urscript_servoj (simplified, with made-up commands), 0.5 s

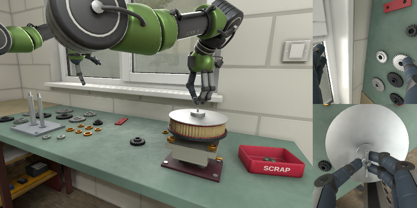R joints 30 -5 110 40 -97 105, 425 -337 219, 0 0 -100, -60 -80 0, 6, tips 0 -12 145, 12 12 146, -12 10 146. L joints 5 2 112 -1 -111 -6, 563 260 288, 69 1 -72, -72 1 -69, 126, tips 0 75 145, 12 -74 147, -12 -74 147. Torso joints 823. Base. Camera -121 -441 315, 89 41 -21, 42 -91 2
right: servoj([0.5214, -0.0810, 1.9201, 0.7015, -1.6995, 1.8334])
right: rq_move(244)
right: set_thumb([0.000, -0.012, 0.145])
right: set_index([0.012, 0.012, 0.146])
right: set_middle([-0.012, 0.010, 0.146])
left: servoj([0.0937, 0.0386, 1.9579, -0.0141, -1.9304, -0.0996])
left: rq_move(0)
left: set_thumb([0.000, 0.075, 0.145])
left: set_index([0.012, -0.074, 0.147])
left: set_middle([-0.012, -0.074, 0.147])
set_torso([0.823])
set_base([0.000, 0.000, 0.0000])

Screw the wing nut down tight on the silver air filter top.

right: servoj([0.5269, -0.0894, 1.9082, 0.7032, -1.6988, 1.8034])
right: rq_move(255)
right: set_thumb([0.000, -0.005, 0.142])
right: set_index([0.012, 0.004, 0.143])
right: set_middle([-0.012, 0.005, 0.144])
set_base([0.000, 0.000, 0.0005])
